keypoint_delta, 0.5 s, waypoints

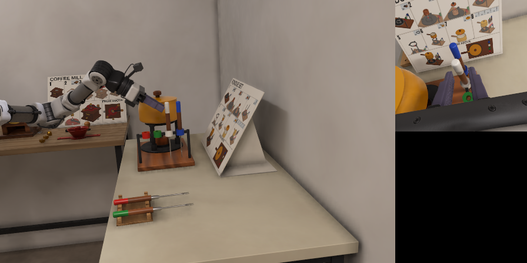R -142 232 1243, 80 58 13, 14 3 -99, 27. Base. Camera 445, -1 25 97, 100 6 0

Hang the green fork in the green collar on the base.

R485504421509493492473534504
